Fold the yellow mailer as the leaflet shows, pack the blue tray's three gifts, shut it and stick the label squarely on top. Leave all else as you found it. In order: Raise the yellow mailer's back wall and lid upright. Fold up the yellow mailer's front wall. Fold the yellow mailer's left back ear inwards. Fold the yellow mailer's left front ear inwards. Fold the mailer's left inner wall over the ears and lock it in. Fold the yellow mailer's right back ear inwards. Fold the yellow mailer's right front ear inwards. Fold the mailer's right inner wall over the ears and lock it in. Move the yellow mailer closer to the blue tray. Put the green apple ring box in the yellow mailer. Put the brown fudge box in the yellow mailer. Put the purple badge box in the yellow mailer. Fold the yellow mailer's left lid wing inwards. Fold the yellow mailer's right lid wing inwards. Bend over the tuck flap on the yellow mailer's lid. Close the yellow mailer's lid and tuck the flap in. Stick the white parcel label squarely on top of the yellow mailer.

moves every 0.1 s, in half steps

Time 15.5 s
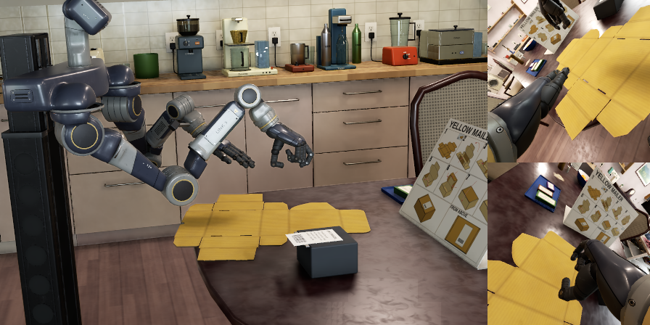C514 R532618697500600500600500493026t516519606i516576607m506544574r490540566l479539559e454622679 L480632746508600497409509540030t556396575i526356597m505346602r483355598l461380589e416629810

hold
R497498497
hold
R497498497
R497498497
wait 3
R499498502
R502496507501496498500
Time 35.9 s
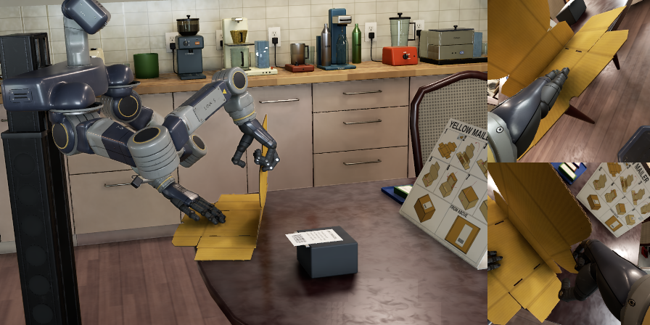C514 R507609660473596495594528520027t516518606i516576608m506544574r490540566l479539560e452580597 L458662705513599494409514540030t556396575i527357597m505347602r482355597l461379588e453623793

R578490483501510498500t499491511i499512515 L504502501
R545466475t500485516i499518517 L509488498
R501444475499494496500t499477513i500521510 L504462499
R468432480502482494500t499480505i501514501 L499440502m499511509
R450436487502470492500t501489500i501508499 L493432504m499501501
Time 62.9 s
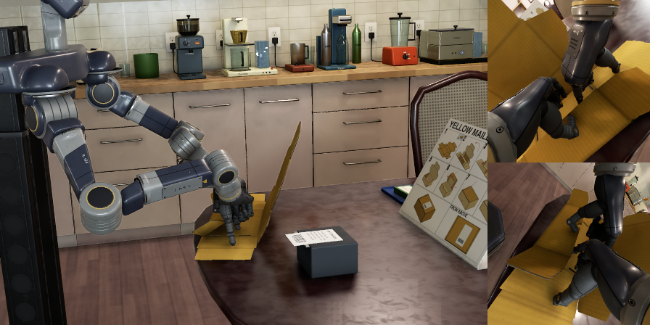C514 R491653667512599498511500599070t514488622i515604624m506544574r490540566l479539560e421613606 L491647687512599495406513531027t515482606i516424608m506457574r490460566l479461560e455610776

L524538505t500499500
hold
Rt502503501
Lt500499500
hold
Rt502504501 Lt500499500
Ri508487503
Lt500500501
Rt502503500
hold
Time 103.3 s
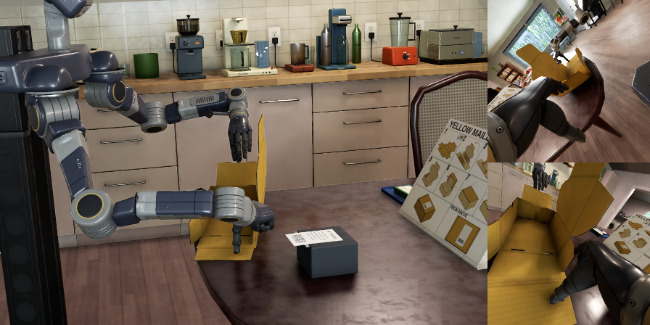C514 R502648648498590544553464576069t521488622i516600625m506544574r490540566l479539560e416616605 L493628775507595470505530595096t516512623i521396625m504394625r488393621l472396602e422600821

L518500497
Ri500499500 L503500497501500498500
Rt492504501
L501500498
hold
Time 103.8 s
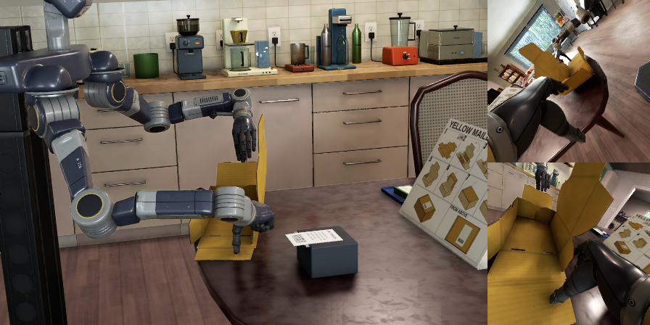C514 R502647648498590543553464577066t521488622i515596626m506544574r490540566l479539560e416616605 L497628775508595468505531595096t516512623i521396625m504394625r488393621l472396602e424599820

hold
hold
Rt494503500
Rt491503500
Ri501499501
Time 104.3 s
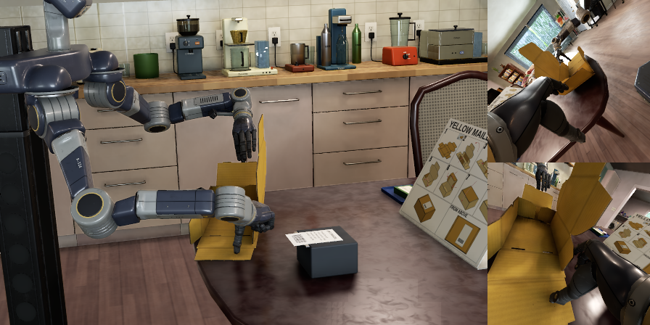C514 R502647647498590543553464577065t521490623i515596626m506544574r490540566l479539560e416616605 L497628775508595469505531595096t516512623i521396625m504394625r488393621l472396602e424599820

hold
hold
Rt490503500
Ri500500499
Rt489503500i500501499
Ri500502499
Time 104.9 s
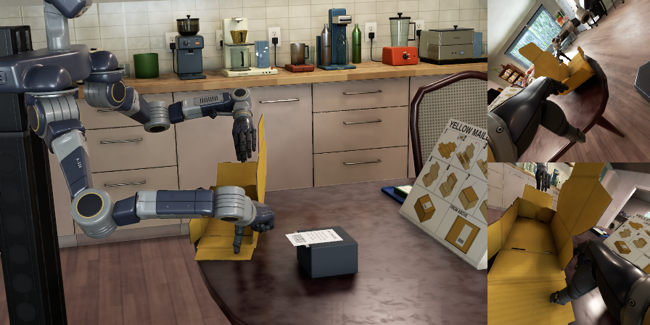C514 R502647647498590543553464577065t521490623i516596626m506544574r490540566l479539560e416616605 L497628775508595469505531595096t516512623i521396625m504394625r488393621l472396602e424599820

hold
Rt489503500
hold
Rt488504500i499499501
Ri500499501
hold
Rt488504500
Ri500499500
Ri500500499
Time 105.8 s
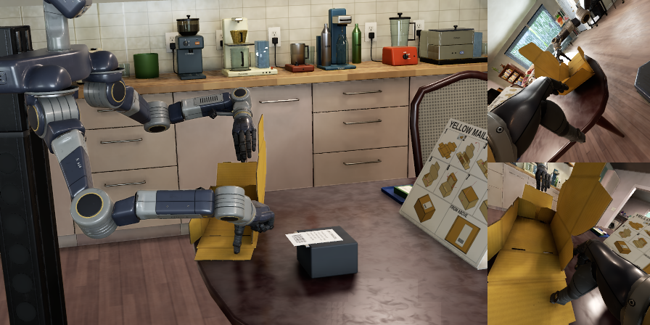C514 R502647648498590543553464577066t520489623i515597626m506544574r490540566l479539560e416616605 L497628775508595469505531595096t516512623i521396625m504394625r488393621l472396602e424599820

Rt487504500i500501499
hold
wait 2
Ri501500500
Ri501499501
Ri501498501
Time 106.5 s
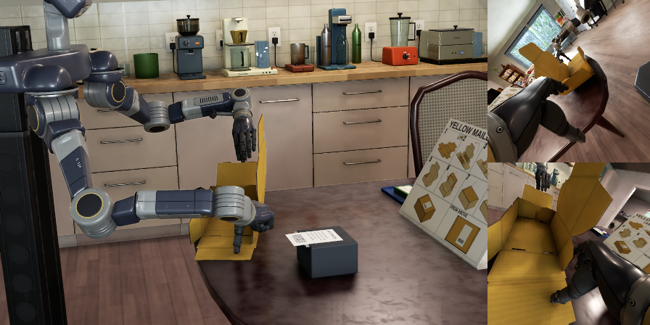C514 R502647648498590543553465577066t520490623i516598626m506544574r490540566l479539560e416616605 L497628775508595469505531595096t516512623i521396625m504394625r488393621l472396602e424599820

Ri500498501
Rt487504499
hold
Ri500499500
Rt488505501
Ri500501500 L501510490496502501500t499488502i500506501m500507501r500507500l501504502
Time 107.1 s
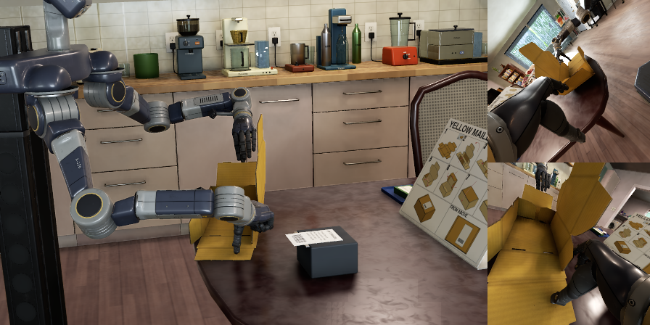C514 R502647648498590543553464577065t520489622i515596626m506544574r490540566l479539560e416616605 L497628775508595469505531595096t516512623i521396625m504394625r488393621l472396602e424599820

L499536468485504502500t499483502i500512501m500513501r500513500l501509505
Rt488504500 L499560446475506501500m500512500r500512500
Ri500501499 L498566437471506500500t500496500i500506499m500511500r500510500l500506503e502554463
L496552436473506499500t500498500i500500499m500504500l500502501e501544467
Ri500502499 L496514436481504494500i500502500m500503500l500503501e498532477
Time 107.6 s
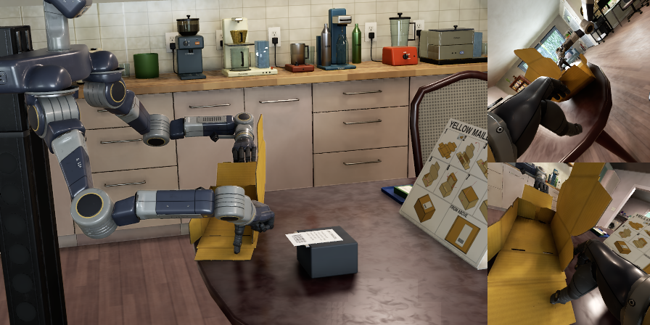C514 R502647648498590543553464577067t520489623i515597626m506544574r490540566l479539560e416616605 L496641761506586449510551586073t515497625i521409626m504410626r488409621l472405607e424611812

Rt487505500i501502500 L498482437488502492500t500498500i500499500m500500499l500504501e494522484
Ri501501500 L498468437490502491500t501490500i500503500m500502499r500501500l500503501e493516488
Ri501499500 L496470436491502489500t501481499i500508500m500505499e493516488
L496476434493500488500t501477498i500512500m500507500e493518488
Rt486504499 L495482432496500486500t500509500i500499500m500498501e494520486
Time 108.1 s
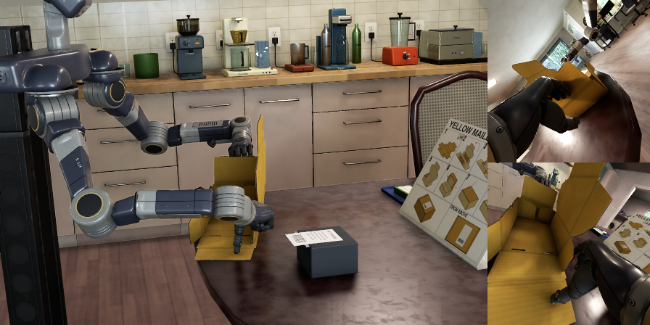C514 R502647648498590543553464577067t519489623i516598625m506544574r490540566l479539560e416616605 L495635746511580441516557581053t516482624i521415626m504415625r488411621l472409608e423616808

R497528503508492494500i500499500 L495486430496500486500m500495501e497520482
R494528505508488494500i500498501 L496490428498500485500m500493500e497518482
R496526505508488494500t488504500i500498501 L495502426506498481500i500496500m500498500e496516484
R496526505510488495500i500497501 L493512429515494477500t500499500i500497500m500501500r500502500l500502501
Rt489504500 L496522441520492473500t500491500i500501500m500503500
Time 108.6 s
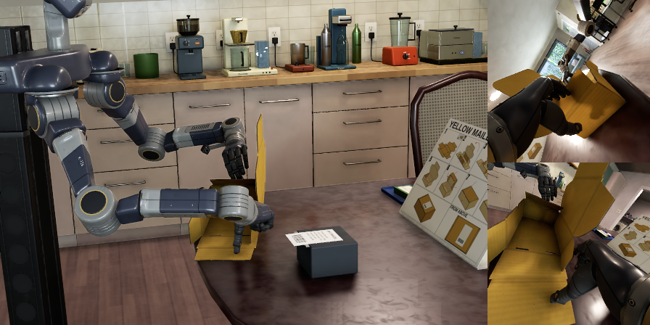C514 R501647648495590543548465580066t520489623i515596626m506544574r490540566l479539560e419614605 L494633725527578444524551583068t515494625i520412626m504411625r488411621l472409609e422620804

Rt488504500 L504528457521494471500t500481499i500509500m500506500
Ri501499500 L511532476519494470500t501472496i500515499m500508499
L519534491512496472500t501480496i500513499m500508499r500507500l500507500
Ri501500500 L524540495501502473500t501492499i500505500m500502500
L527542493497502476500t502498500e485522479
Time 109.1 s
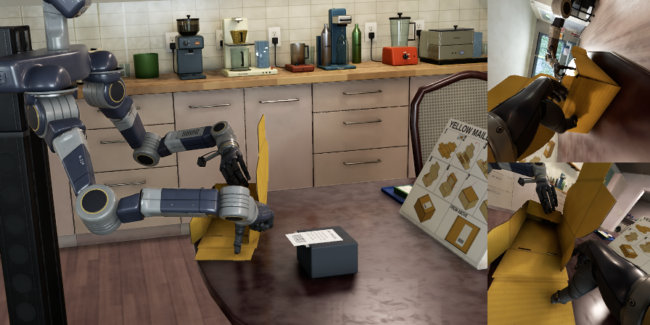C514 R501647648495590543547464581064t518489623i515594626m506544574r490540566l479539560e419614606 L497640721550574455532532589041t514477623i520422625m504420625r488418621l473417610e418624801

L523536492503492484500i500501500
Ri501501500 L515526492512482493500t501490499i500508499m500507500r500504500l500503500
R496528505t488504499 L508518494518476497500t501488498i500509498m500507499r500508500l500507500
L506514495517474499500t502487498i500508499m500506499l500507500
L506514495515478498500t503486497i500508499m500505499r500506500l500506500
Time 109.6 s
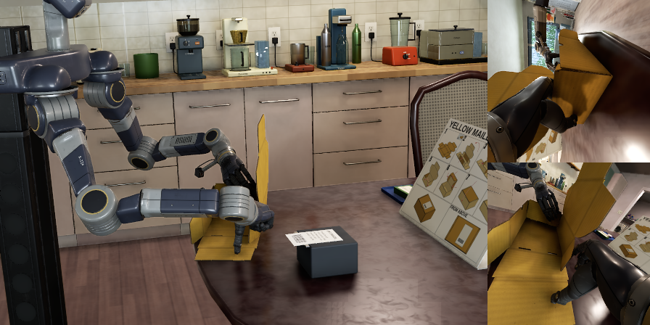C514 R501647648495590543548465580064t519490623i516595626m506544574r490540566l479539560e419614605 L501645720563572472519520596034t514475623i520428624m504426624r488426621l472424609e415627800

Rt489505500i501501500 L506514495513484500500t503486497r500504500l500504500
L505512497510488501500t504485497i500507499m500504500r500504500l500503500
L503512497508492500500t504485497i500507499m500504500r500503500l500503500
Rt488504500 L503510497506496502500t504485497i500507499m500504500r500503500l500503500
L502510499506500502500t504483495i500507498m500504499r500503500l500503500
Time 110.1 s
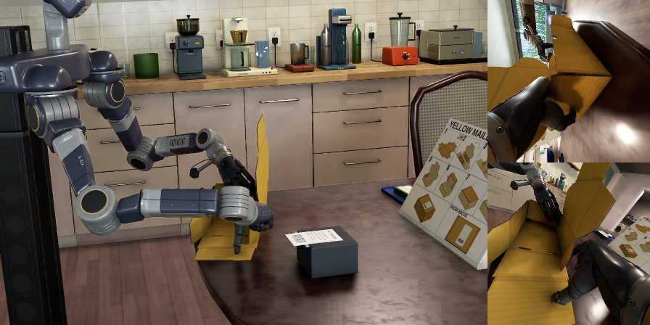C514 R501647648495590543548465581064t519490623i516596626m506544574r490540566l479539560e419614605 L502646722567573486509511599021t514469622i520434624m504432624r488432621l472430609e415627800

L502510499t505482495i500508498m500504499r500503500l500503500
L502510499504500501500t505482494i500509497m500504499r500503500l500503500
Rt488503500i500501500 L502510499505500504500t505482494i500510498
L502510501505500504500t505481493i500512497m500504499r500502500l500502500
L502512501506502502500t505480493
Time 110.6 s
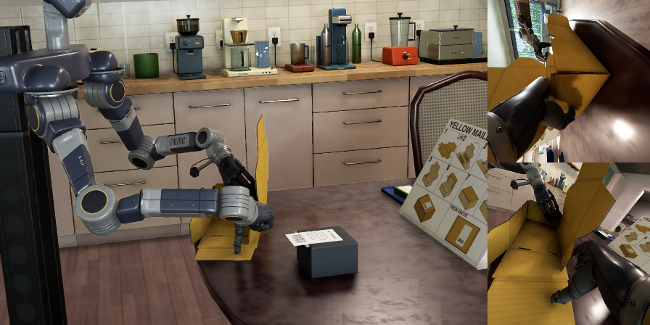C514 R501647648495590543548464580065t518490623i515596626m506544574r490540566l479539560e419614605 L502646723567573489509506599014t514464622i521435624m504436623r488436621l472434609e415626801

L502512501506502502500t506480493i499513496m500505499r500502500l501502500
Rt488504499 L501510502506500502500t506479493i499514496m500506499l501502500
Ri501502499 L503510503506500502500t506479492i499515495m500507498r500502500l500502500
R497528503508496494500 L503512503505500504500t507478491i499516495m500508498r500503500l500502500
L503512503505500504500t507477490i499517494m500509497r500505498l500502500
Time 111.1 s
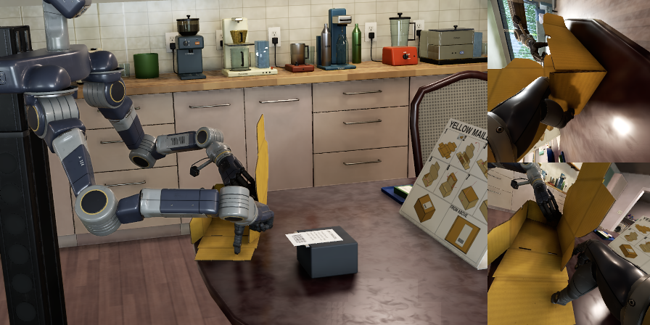C514 R501647648495590543547464581065t519490623i515597625m506544574r490540566l479539560e419614605 L502647723568573492510502600009t514461622i520437624m504438624r488438622l472437609e417625801

Lt507477490i500518494r500505498l500502500
Rt488503500 Lt508475489m501509496r500505498
Ri501499501 Lt508474488i500518493m501510496l500501500
Lt508473487i499519493l500501500
Ri501498501
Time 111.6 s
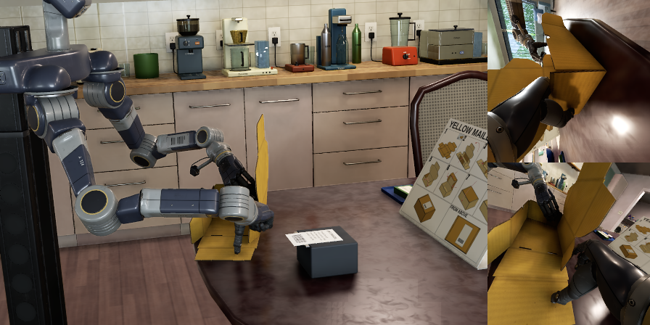C514 R501647648495590543547464581065t519490623i516597626m506544574r490540566l479539560e419614605 L502647724568573493510501600006t514460622i522439625m504439624r487439621l472439609e417625801

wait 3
Lt509473487i498518492m500510495
hold
Ri501500500
hold
hold
Ri500501500
hold
Rt489503500 L506516502503500503500t510479490i500515494
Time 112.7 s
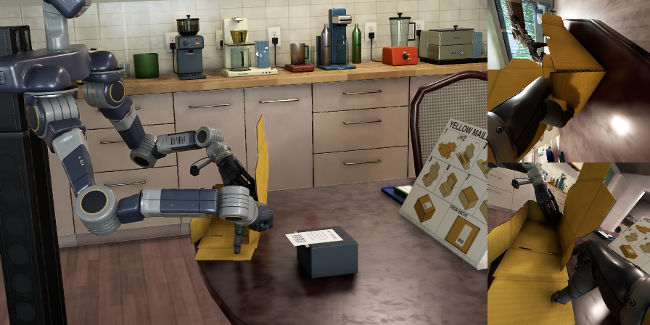C514 R501647648495590543547464581065t519490623i515598626m506544574r490540566l479539560e419614605 L502647724568573493510500599006t513460622i520440625m504439624r487440621l472440609e417625801

L511528499506500502500t510482493i500513495m501509496e508496500
L513536498506500502500t510485494i500511496m501508496
L513542498508502502500t503483493i501508497m501502500r500501500
Ri501501499 L515548498509502505500t502483493i501506498m500500501
Ri501502499 L515550498510502503500t502484494i500505499
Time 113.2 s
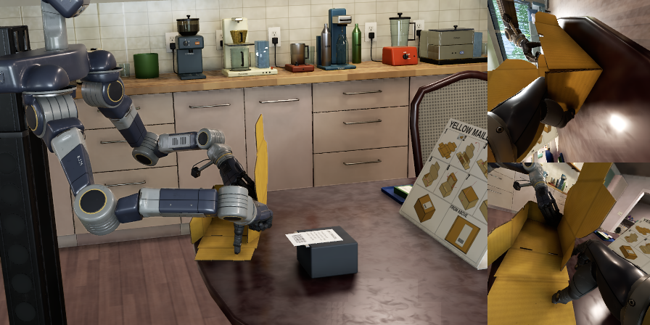C514 R500647648495590543547464581065t517490623i515597626m506544574r490540566l479539560e419614606 L503649723568574496511495599005t514462622i521443623m504442623r488442620l472440609e420623801

L515552498510502501500i500505499
L513552498510502501500t503485495
Ri501500500 L513550498
L513548500505502497500i500504499m500500501
Ri501499501
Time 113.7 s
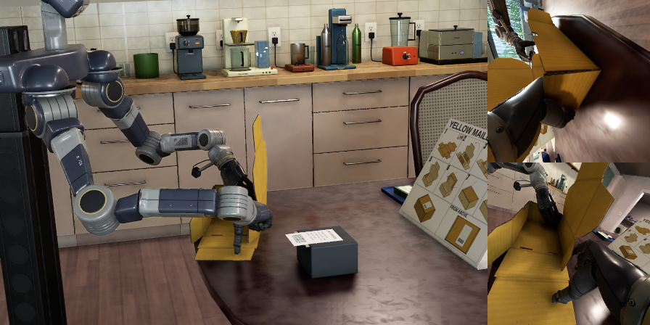C514 R500647648496590543547464581065t517491623i515598625m506544574r490540566l479539560e419614606 L503651723566575501510490599006t512464623i521444623m504442623r488442620l472440609e423623801

Ri501498501
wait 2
Rt490503499
Ri501498500
hold
Rt490504500i501498501 Li500503499
Rt491504500i501498501
Ri501497501
